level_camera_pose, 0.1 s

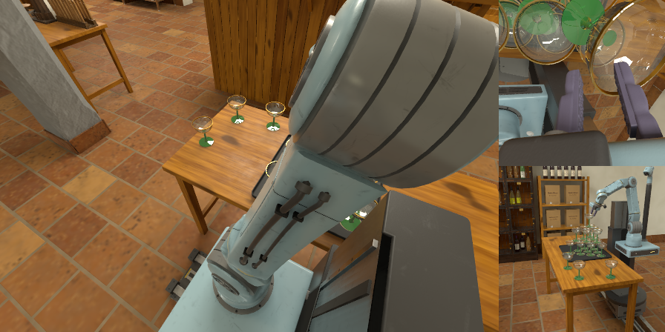R 244 352 428, 41 91 2, 91 -41 3, 27. Base. Camera 706, 0 76 64, 100 0 0
R561588357541591502591459503027 B500500500

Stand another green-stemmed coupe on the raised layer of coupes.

R559578357540591502591460503027
